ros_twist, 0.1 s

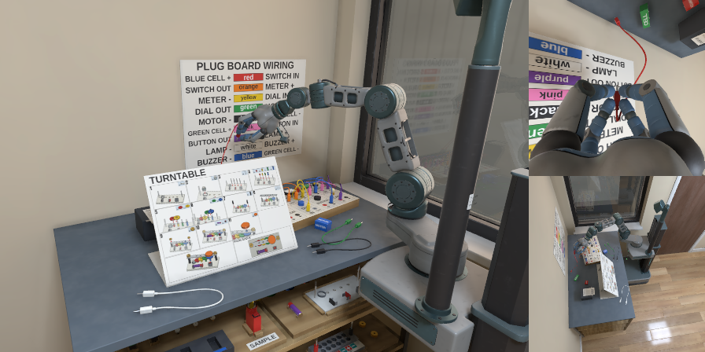R 759 216 294, 69 45 -57, -3 80 59, 17, tips 0 -18 157, 18 0 157, 0 18 157, -17 0 157. Base. Camera -467 866 610, 81 -49 -33, -51 -86 2

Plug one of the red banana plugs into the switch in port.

twist: {linear: {x: -0.154, y: -0.124, z: -0.088}, angular: {x: -0.24, y: 0.28, z: 0.00}}
gripper: {position: 0.002}
thumb: {thumb_x: 0.000, thumb_y: 0.000, thumb_z: 0.000}
index: {index_x: 0.000, index_y: 0.000, index_z: 0.000}
middle: {middle_x: 0.000, middle_y: 0.000, middle_z: 0.000}
ring: {ring_x: 0.000, ring_y: 0.000, ring_z: 0.000}
cmd_vel: {linear: {x: 0.000, y: 0.000}, angular: {z: 0.00}}
